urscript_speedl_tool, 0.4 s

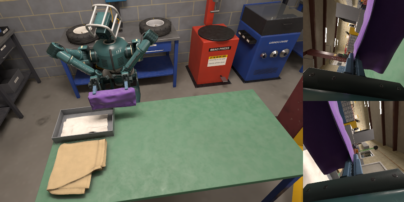R -402 777 909, 15 0 -99, -2 -100 -1, 3. L -200 778 945, 13 -1 -99, 0 100 -1, 3. Base. Camera 1823, -3 69 73, 100 5 0

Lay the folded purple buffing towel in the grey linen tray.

speedl(in_tool([0.000, 0.000, 0.000, 0.00, 0.00, 0.00]), a=5) # right
rq_move(255) # right
speedl(in_tool([0.000, 0.000, 0.000, 0.00, 0.00, 0.00]), a=5) # left
rq_move(255) # left
set_base([0.036, -0.155, 0.000])
